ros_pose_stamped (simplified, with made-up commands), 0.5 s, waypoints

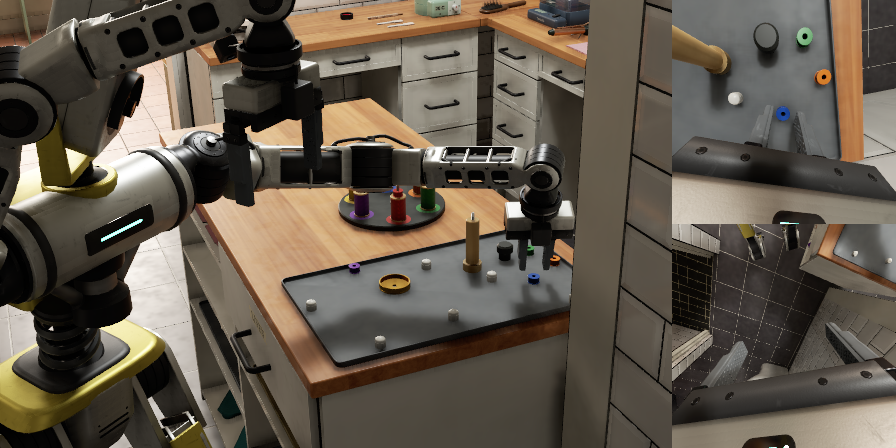R 404 5 432, 0 0 -100, 0 100 0, 110. L 427 629 44, -15 22 -97, 83 56 0, 30. Base. Camera 1071 -747 848, -56 71 -43, 80 60 -5
right_pose: {position: {x: 0.4036, y: 0.0047, z: 0.4319}, orientation: {x: 0.000, y: -1.000, z: 0.000, w: 0.000}}
right_gripper: {position: 0.1100}
left_pose: {position: {x: 0.4270, y: 0.6290, z: 0.0439}, orientation: {x: -0.467, y: -0.875, z: -0.061, w: 0.116}}
left_gripper: {position: 0.0300}
base: {forward: 0.0000, left: 0.0000, turn_left: 0.000}

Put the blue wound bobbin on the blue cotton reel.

left_pose: {position: {x: 0.4266, y: 0.6298, z: 0.0201}, orientation: {x: -0.467, y: -0.875, z: -0.061, w: 0.116}}
base: {forward: -0.0001, left: 0.0000, turn_left: 0.000}
